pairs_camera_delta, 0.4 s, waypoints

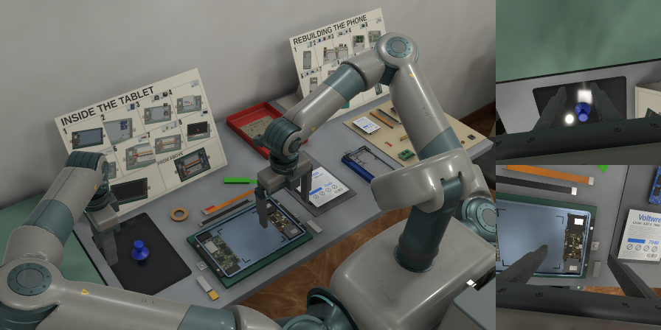R 95 116 1321, 6 69 72, 82 -45 36, 124. L -332 203 1191, -3 75 66, -59 -55 59, 50. Camera 1022, 3 -75 -66

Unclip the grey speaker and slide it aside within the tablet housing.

R: position x=+2 y=+18 z=-6 rotation rx=-0.8 ry=-2.8 rz=-3.4 | L: position x=+0 y=+0 z=+0 rotation rx=+0.0 ry=+0.0 rz=+0.1
